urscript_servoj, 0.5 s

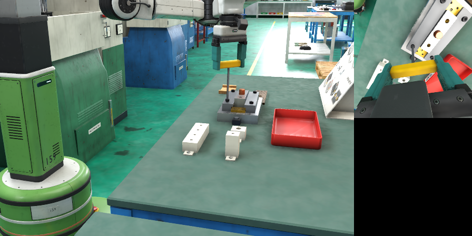R joints -51 83 78 115 -88 -103 163, 715 -33 180, 0 0 -100, 72 70 0, 83. Torso joints 387. Base. Camera 911 -1238 398, -28 91 -31, 96 29 -1
servoj([-0.8910, 1.4438, 1.3700, 1.9993, -1.5365, -1.8043, 2.8485])
rq_move(30)
set_torso([0.387])
set_base([0.000, 0.000, 0.0000])

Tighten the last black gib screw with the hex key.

servoj([-0.8882, 1.4487, 1.3520, 1.9986, -1.5462, -1.8189, 2.0960])
rq_move(57)
set_torso([0.389])
set_base([0.000, 0.000, -0.0001])
